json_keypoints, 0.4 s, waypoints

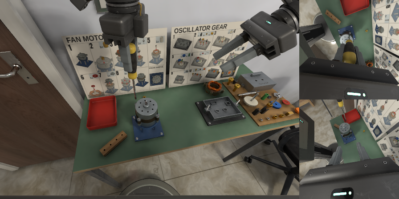R 426 -196 316, 0 71 -71, 100 -1 0, 46. L 418 49 314, 0 0 -100, 95 -32 0, 29. Base. Head 0 50. Camera 128 0 508, 64 0 -77, 0 -100 0
{"right": {"points": [425.1, -280.6, 401.0, 392.6, -195.4, 316.3, 458.4, -195.8, 316.2]}, "left": {"points": [418.3, 49.3, 433.6, 441.6, 41.4, 313.6, 395.2, 57.2, 313.6]}, "base": [0.0, 0.0, 0.000], "head": [-0.001, 0.873]}

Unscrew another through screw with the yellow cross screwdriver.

{"right": {"points": [425.6, -280.0, 400.7, 393.2, -195.3, 315.5, 458.9, -195.7, 315.4]}, "left": {"points": [398.3, 45.2, 433.6, 400.6, 35.3, 313.6, 396.2, 55.3, 313.6]}}
